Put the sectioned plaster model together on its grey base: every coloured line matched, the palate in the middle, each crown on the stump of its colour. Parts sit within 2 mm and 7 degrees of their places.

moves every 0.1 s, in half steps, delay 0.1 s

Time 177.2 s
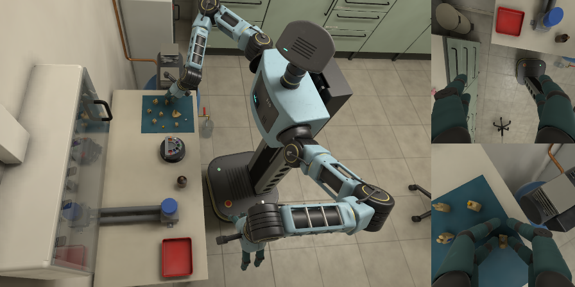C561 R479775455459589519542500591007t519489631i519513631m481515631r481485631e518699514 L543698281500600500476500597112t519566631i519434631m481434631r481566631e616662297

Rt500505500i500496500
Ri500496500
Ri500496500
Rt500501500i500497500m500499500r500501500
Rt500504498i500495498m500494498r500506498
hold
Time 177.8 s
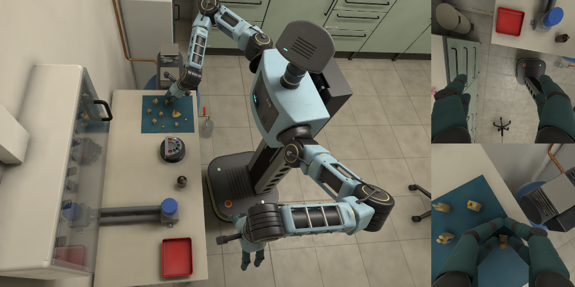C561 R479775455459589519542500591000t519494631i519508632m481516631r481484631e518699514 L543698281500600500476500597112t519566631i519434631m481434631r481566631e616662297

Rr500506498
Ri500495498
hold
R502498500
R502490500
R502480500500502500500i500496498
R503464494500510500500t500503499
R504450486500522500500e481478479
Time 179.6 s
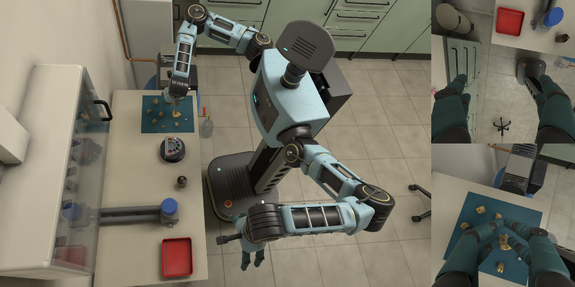C561 R481759440486589543595500532000t519495631i519508631m481514631r481486631e502693489 L543698281500600500476500597112t519566631i519434631m481434631r481566631e616662297

R510482441500580500500e486480427
R510484441500580500500e489482429
R510486441500578500500e493484432
R510486441500578502500
R508488440500578502500
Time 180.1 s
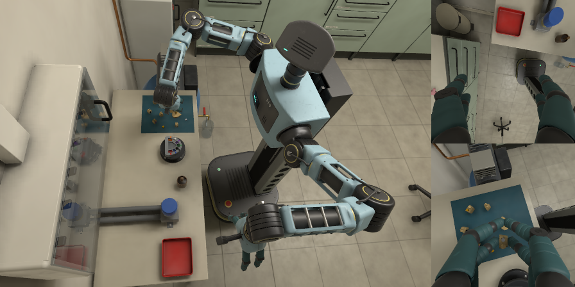C561 R483756428510589545598499479000t519495631i519508631m481514631r481486631e499688474 L543698281500600500476500597112t519566631i519434631m481434631r481566631e616662297

R508490438498580502500
R508492438498580500500
R508494438498580500500
R508494437500580500500t500502499i500497499
R508496437500580500500
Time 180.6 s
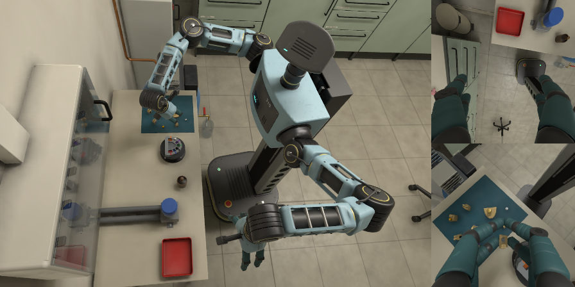C561 R485754415531589533573500432000t519495631i519508631m481514631r481486631e498689466 L543698281500600500476500597112t519566631i519434631m481434631r481566631e616662297

R506498436500580500500
R506500436498580500500
R504504438498578500500i500497498
R504506440498576500500
R502510448500566500500
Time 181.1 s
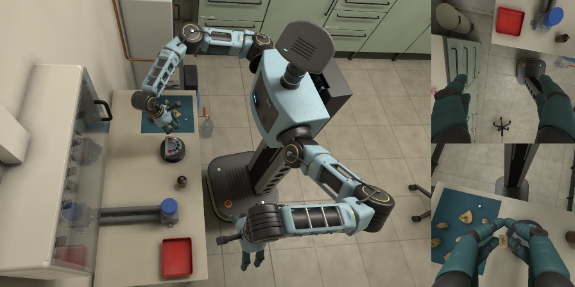C561 R486754401544589513528500404000t519495631i519508631m481514631r481486631e498692461 L543698281500600500476500597112t519566631i519434631m481434631r481566631e616662297

R503514456500554500500
R503518472500538502500
R503520484
hold
R502508500498504500500
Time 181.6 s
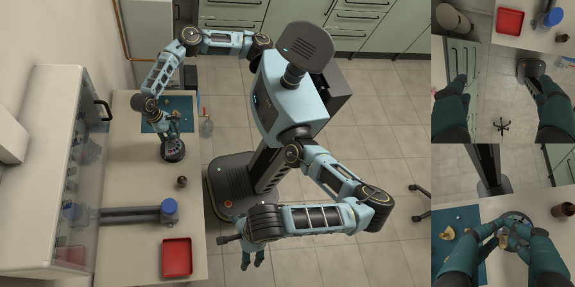C561 R486757393545589497493500400000t519495631i519509630m481514631r481486631e498694460 L543698281500600500476500597112t519566631i519434631m481434631r481566631e616662297

hold
hold
hold
R502504502498500502500
R504510503
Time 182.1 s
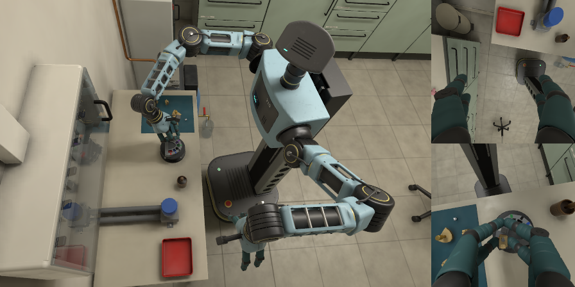C561 R486758392546589496491500400000t519495631i519509630m481514631r481486631e498694461 L543698281500600500476500597112t519566631i519434631m481434631r481566631e616662297

R504512503
R504514503498500502500
R502512502
R501510504
R501508504
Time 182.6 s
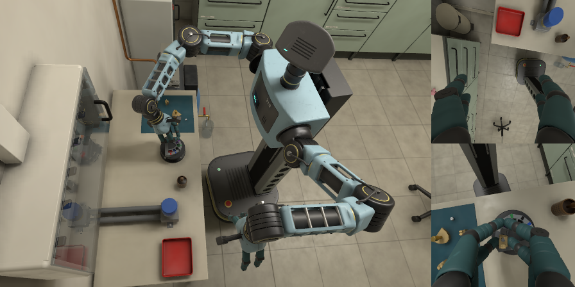C561 R487760392545589495491498400000t519495631i519509630m481514631r481486631e498695461 L543698281500600500476500597112t519566631i519434631m481434631r481566631e616662297

R501508504
Ri500496499
hold
hold
hold
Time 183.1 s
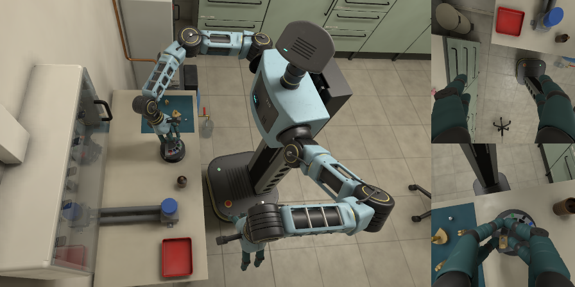C561 R487762392545589495491498400000t519495631i519508631m481514631r481486631e498696462 L543698281500600500476500597112t519566631i519434631m481434631r481566631e616662297

R502502502
R502504502
Rt500497500i500501499m500498499r500502499
Rt500489500i500508500m500503500r500497500
Rt500484500i500513500m500506500r500494500
Rt500486500m500506500r500494500
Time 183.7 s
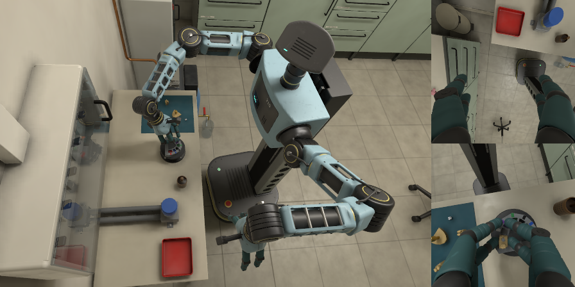C561 R487762392545589495491498400006t519489631i519512630m481516631r481485631e498696461 L543698281500600500476500597112t519566631i519434631m481434631r481566631e616662297

Rt500492500r500495500
hold
Rr500499500
R502498502
R502492502t500501500i500499500
R502482502
R501468504
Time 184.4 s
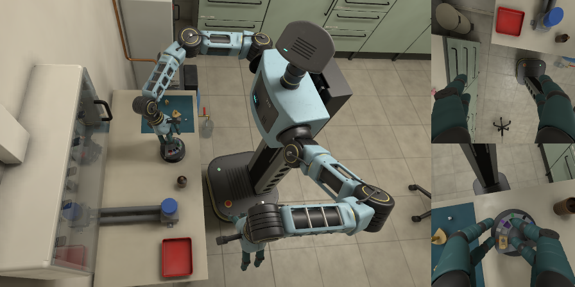C561 R487762392545589495491498400027t519478631i519521631m481521631r481479631e498696461 L543698281500600500476500597112t519566631i519434631m481434631r481566631e616662297

R503458509
R506460525501498496500
R508468548501494494500
R512486575500492490500
R515504598500488486500
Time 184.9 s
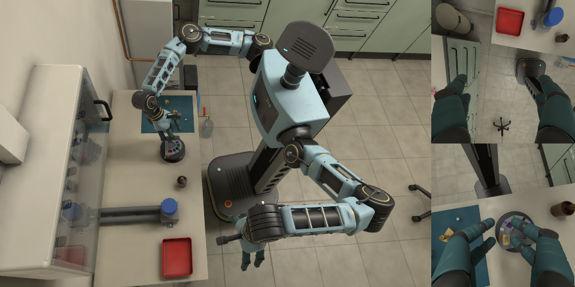C561 R487756395546589495492499400025t519479631i519520631m481521631r481479631e498693464 L543698281500600500476500597112t519566631i519434631m481434631r481566631e616662297

R519528610501488484500
R519546608503488484500
R516560590502490486500
R512562565502492490500
R508554538
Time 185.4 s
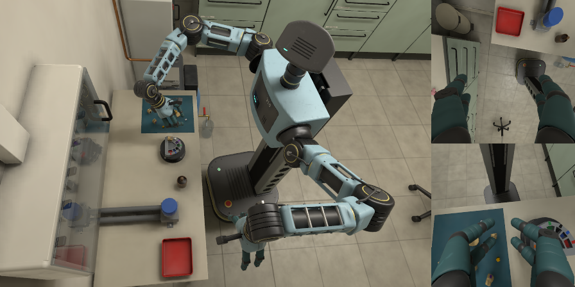C561 R490760414554584499499499400025t519479631i519520631m481521631r481479631e499696479 L543698281500600500476500597112t519566631i519434631m481434631r481566631e616662297

R505540521
R503524509
hold
R502504502
hold
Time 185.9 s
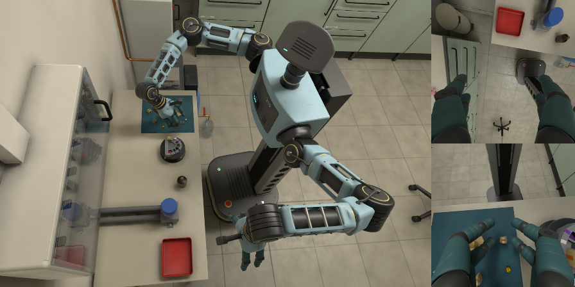C561 R491768418556583500501499400025t519479631i519520631m481521631r481479631e499700480 L543698281500600500476500597112t519566631i519434631m481434631r481566631e616662297

hold
R502510502
R502518500
R502528500
R502530502502502500500
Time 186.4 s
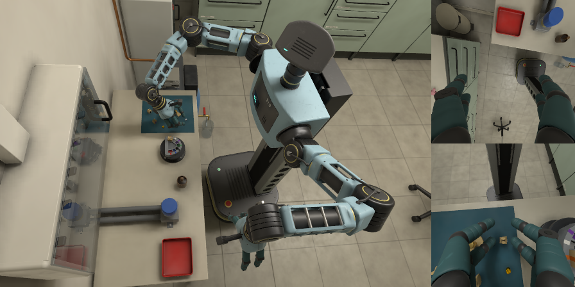C561 R491770418556583500501499400025t519479631i519520631m481521631r481479631e499700480 L543698281500600500476500597112t519566631i519434631m481434631r481566631e616662297

R502528502
R502520502t500504500i500496500m500496500r500504500
R502512502500500500500
Rt500504500m500496500r500504500
Rt500504500i500496500m500496500r500504500
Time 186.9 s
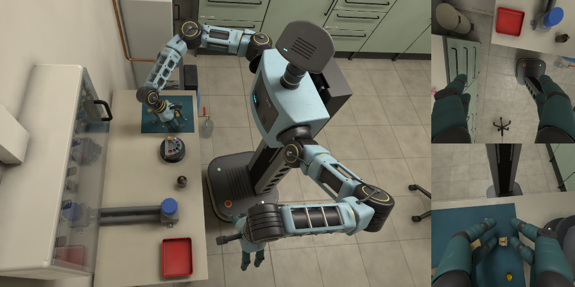C561 R491775418556583501501500400019t519483631i519517631m481518631r481482631e499702479 L543698281500600500476500597112t519566631i519434631m481434631r481566631e616662297

Rt500504500i500496500m500496500r500504500
Rt500504500m500496500r500504500
Rt500504500i500496500m500496500r500504500
Rt500504500i500496500m500501500r500499500
Rt500504500m500501500r500499500
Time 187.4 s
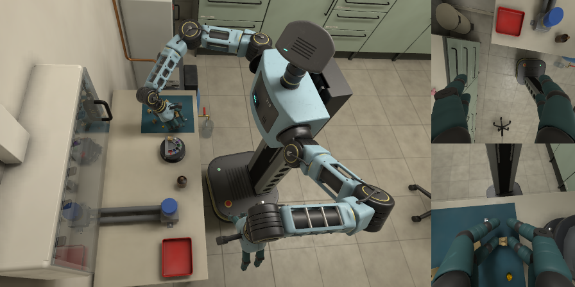C561 R491775418556583501501500400008t519488631i519513631m481515631r481486631e499703479 L543698281500600500476500597112t519566631i519434631m481434631r481566631e616662297

Rt500504501i500496501
Rt500504500i500496500
Rt500505500i500496500
Rt500502500m500499500r500501500
Rt500504498i500495498m500494498r500507498
Rt500507496i500489495m500488496r500512496
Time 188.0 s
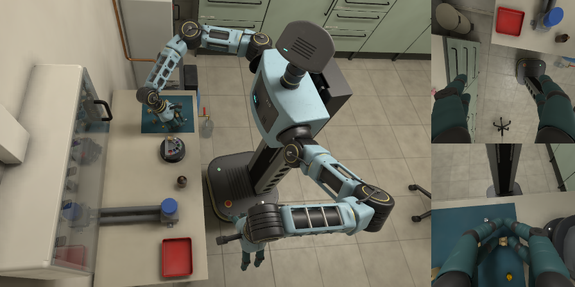C561 R491775418556583501501500400000t519494631i519508631m481515631r481485631e499703479 L543698281500600500476500597112t519566631i519434631m481434631r481566631e616662297

Rt500506497i500490496m500489497
Rt500503499i500495498m500495498r500505498
hold
Rm500495498
Rt500502499i500496498
R502498502
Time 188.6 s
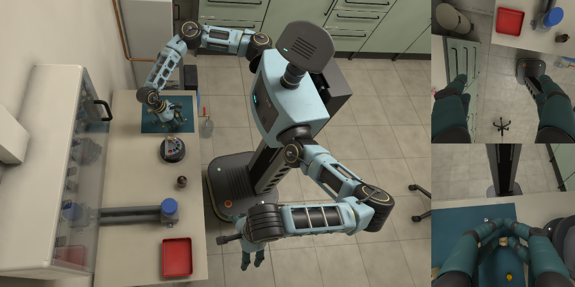C561 R491775418556583501501500400000t519495631i519507631m481514631r481486631e499703479 L543698281500600500476500597112t519566631i519434631m481434631r481566631e616662297

R502492502
R502482502500498500500
R502466500500490500500
R503452496500478500500
R502446490500460500500e494470461
R500448486500444500500
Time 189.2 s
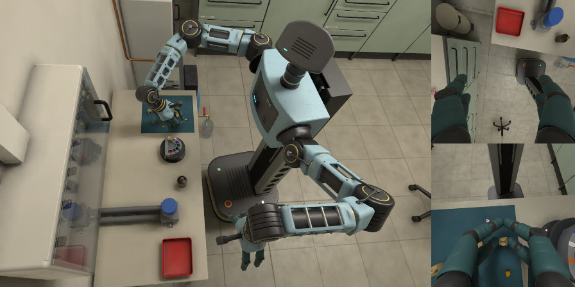C561 R491771418556583503505500400000t519494631i519507631m481514631r481486631e499701478 L543698281500600500476500597112t519566631i519434631m481434631r481566631e616662297

R501454482500432500500
R499460482500426500500i500497498
R499466480500422500500
R499472480500422500500t500502499
R499474480500422500500
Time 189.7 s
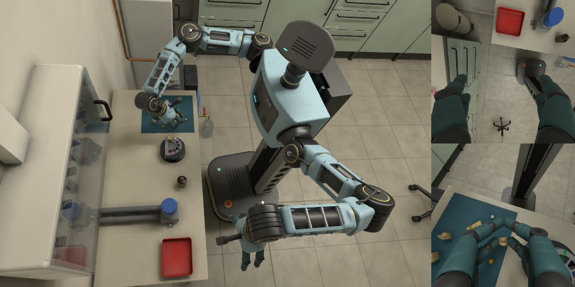C561 R490762415549583526546500411000t519495631i519508630m481514631r481486631e498696467 L543698281500600500476500597112t519566631i519434631m481434631r481566631e616662297

R499478480500422500500e509470433
R497480479500422500500e512464437
R497482479500422500500
R498484477500422500500e515466444
R498486477500422500500e518460450
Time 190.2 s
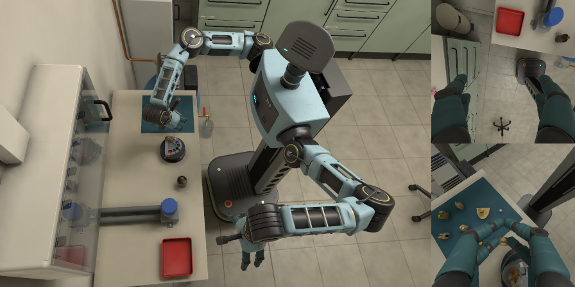C561 R489758411530583547585500447000t519495631i519508630m481514631r481486631e499691454 L543698281500600500476500597112t519566631i519434631m481434631r481566631e616662297

R496486477500422500500e517466458
R496486477500422500500e515470468
R496488477500422500500
R496490477500422502500
R498492475500422502500
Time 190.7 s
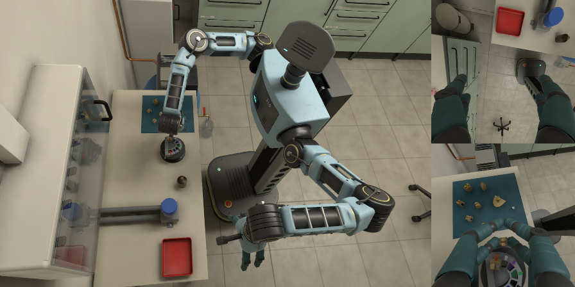C561 R487755406502583556600499497000t519495631i519508630m481514631r481486631e502684447 L543698281500600500476500597112t519566631i519434631m481434631r481566631e616662297

R498492475500422500500
R498494475500422500500
R496494475500422500500
R496496473500422500500
R498498473498422500500
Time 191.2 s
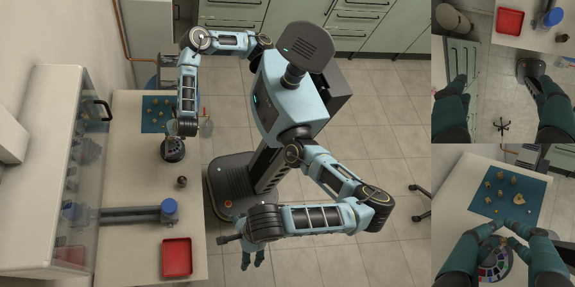C561 R486754401473583549588500548000t519495631i519508630m481514631r481486631e504680445 L543698281500600500476500597112t519566631i519434631m481434631r481566631e616662297

R498500473498422500500
R498504473498426500500e496492522
R500506478500434500500e495500519
R499510480500444500500
R500514488500462500500
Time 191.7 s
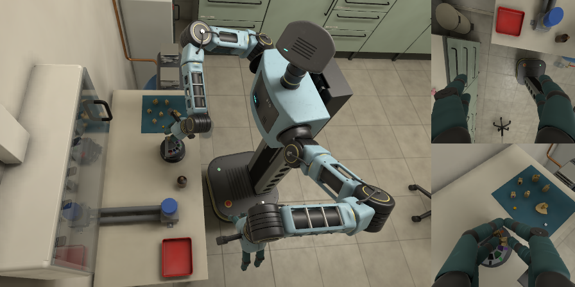C561 R484754395453583530553500585000t519495631i519508630m481514631r481486631e504678448 L543698281500600500476500597112t519566631i519434631m481434631r481566631e616662297

R501518494500476500500
R502514498
hold
hold
hold
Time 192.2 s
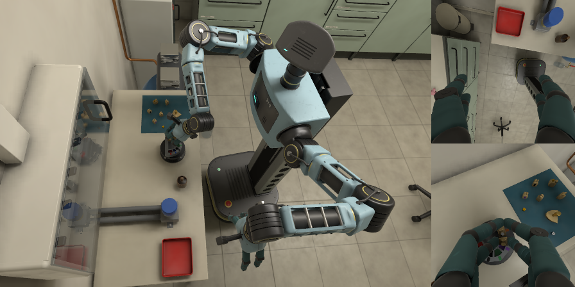C561 R484757393448583521537499593000t519495631i519508630m481514631r481486631e503678450 L543698281500600500476500597112t519566631i519434631m481434631r481566631e616662297

hold
R501504504
R499510504498502502500
R499512504
R502514502
R502512502
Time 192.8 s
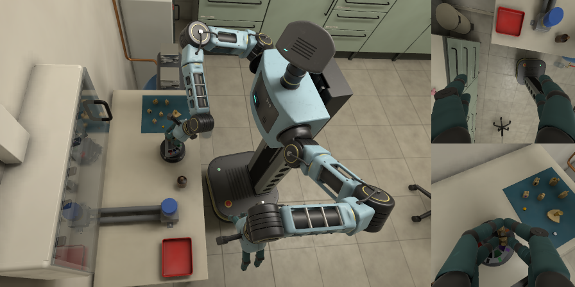C561 R484759393448583521538500593000t519495631i519508630m481514631r481486631e503679450 L543698281500600500476500597112t519566631i519434631m481434631r481566631e616662297

R502510502
R502508502
R502506502
R502504502
hold
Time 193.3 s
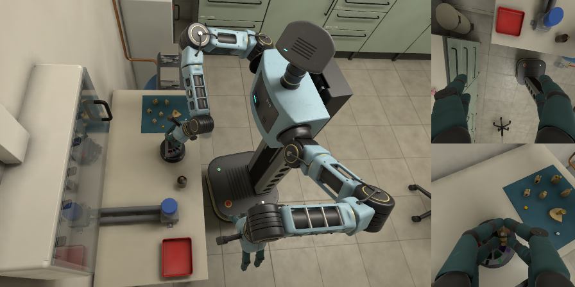C561 R484761393448583521538500593000t519495631i519508630m481514631r481486631e502680449 L543698281500600500476500597112t519566631i519434631m481434631r481566631e616662297

Rt500501499
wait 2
R502502502
R502506502i500497499
Rt500497500i500501500m500498499r500502499
Rt500490501i500509501m500503500r500497500
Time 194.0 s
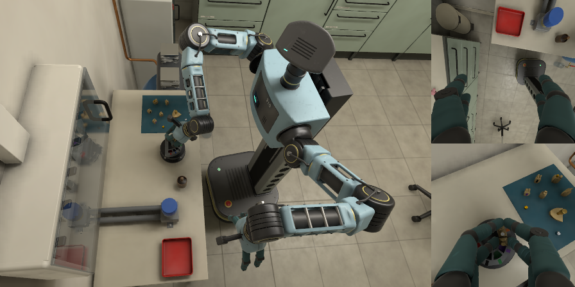C561 R484761393448583521538500593000t519494630i519508630m481514631r481486631e502681449 L543698281500600500476500597112t519566631i519434631m481434631r481566631e616662297

Rt500485501i500514501m500506500r500494500
Rm500506500r500494500
hold
Ri500503500
hold
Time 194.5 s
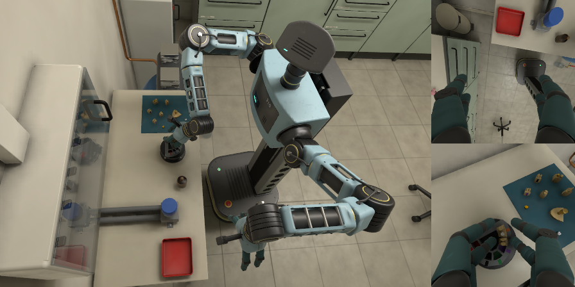C561 R484762393448583521538500593026t519479631i519521631m481521631r481480631e502681449 L543698281500600500476500597112t519566631i519434631m481434631r481566631e616662297

Rt500501500
R502492502
R501482504
R501468504500502500500
R499458506500506500500
R494458513500516500500
R486466522500530500500i500499500
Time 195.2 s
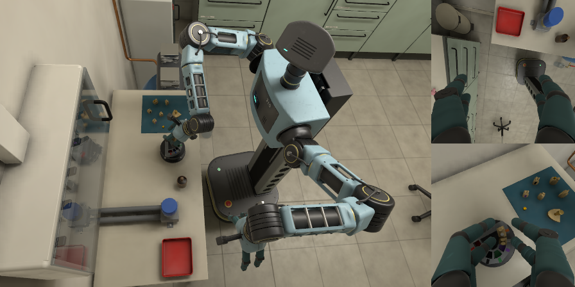C561 R484758393448583521539500592025t519480631i519521631m481521631r481480631e503679450 L543698281500600500476500597112t519566631i519434631m481434631r481566631e616662297

R478476533500546500500
R471484542500560500500
R468490547500568500500
R467494551500572500500
R467500551500574500500
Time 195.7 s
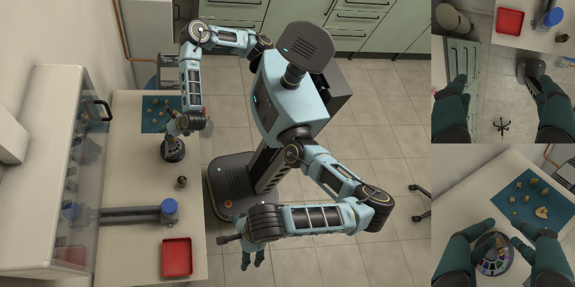C561 R480753399457583535564500577024t519480631i519520631m481521631r481480631e502679451 L543698281500600500476500597112t519566631i519434631m481434631r481566631e616662297

R467504551502576500500
R467508551502576500500
R467510551502576500500
R468512549500576502500
R468516549500576502500
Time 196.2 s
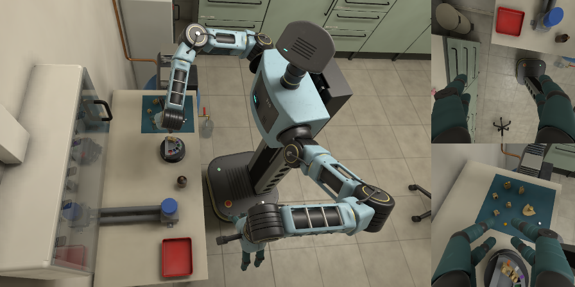C561 R474754409480583552593500536024t519480631i519520631m481521631r481480631e501684451 L543698281500600500476500597112t519566631i519434631m481434631r481566631e616662297

R468520549500576502500
R468526549500574500500
R468532547500574500500
R470538546500570500500
R473546540500560502500
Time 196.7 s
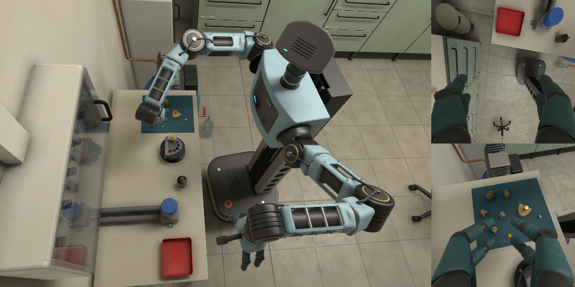C561 R468758418509583555599500485024t519480631i519520631m481521631r481479631e500691452 L543698281500600500476500597112t519566631i519434631m481434631r481566631e616662297

R480550533500548502500
R488546522500532502500
R494536513500518500500
hold
hold
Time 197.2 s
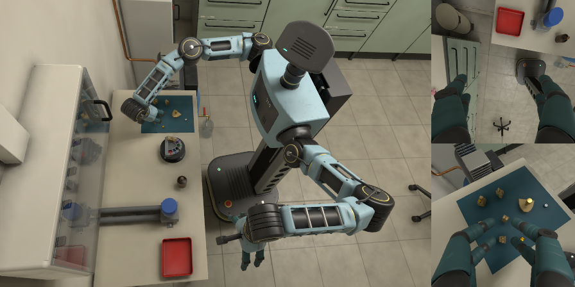C561 R464767424525583550589500455024t519480631i519520631m481521631r481480631e499699451 L543698281500600500476500597112t519566631i519434631m481434631r481566631e616662297

hold
hold
hold
R504510503500502502500
R504520503
R504528503
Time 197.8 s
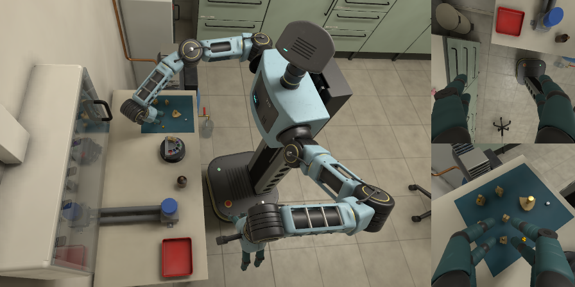C561 R464769424526583550589500453024t519480631i519520631m481521631r481480631e499700451 L543698281500600500476500597112t519566631i519434631m481434631r481566631e616662297

R502530502
R502526502
R502520502t500506500i500495500m500495500r500505500
hold
Rt500506500i500495500
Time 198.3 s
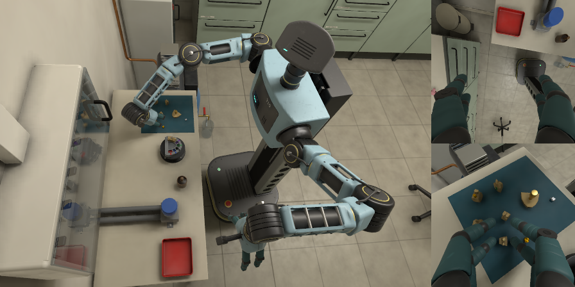C561 R464774424526583549588501453020t519482631i519518631m481519631r481481631e500703450 L543698281500600500476500597112t519566631i519434631m481434631r481566631e616662297

Rt500506500i500495500m500495500r500505500
Rt500506500i500495500m500495500r500505500
Rt500506500i500495500
Rt500506500i500495500m500501500r500499500
Rt500505500i500495500m500501500r500499500
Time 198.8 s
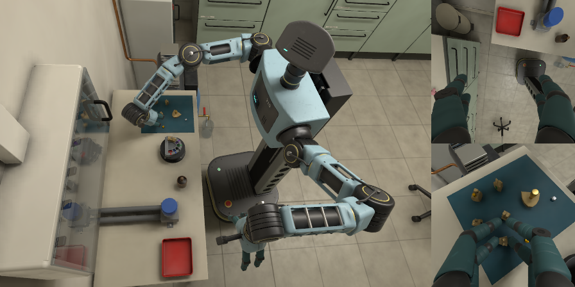C561 R464775424526583549588501453003t519492631i519511631m481515632r481486632e500704449 L543698281500600500476500597112t519566631i519434631m481434631r481566631e616662297

Ri500495500
Rm500498500r500502500
Rt500504498i500495498m500493498r500507498
hold
Ri500496497
Rm500495498r500505498
hold
R502492502
R504482503
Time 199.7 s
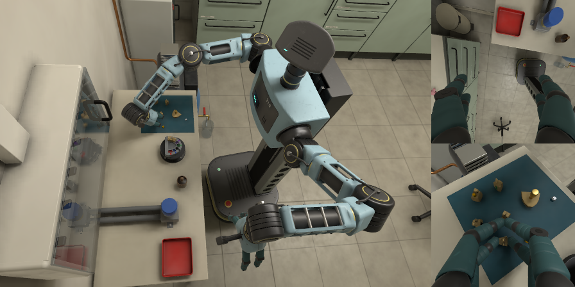C561 R464775424526583549588501453000t519496631i519508631m481514631r481486631e500704449 L543698281500600500476500597112t519566631i519434631m481434631r481566631e616662297

R506462499500496500500
R511444494500488500500
R522428479500470500500
R534420465500454500500t500502498e502436500
R544422452500438498500e507432493
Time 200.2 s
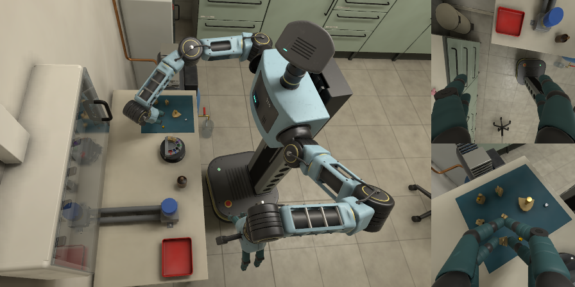C561 R465766422521583551592501461000t519496631i519508631m481514631r481486631e499698451 L543698281500600500476500597112t519566631i519434631m481434631r481566631e616662297

R549432447500430498500t500502499
R554444442500426498500
R554454442500424500500
R554462440500424500500i500497499
R552470440500424500500
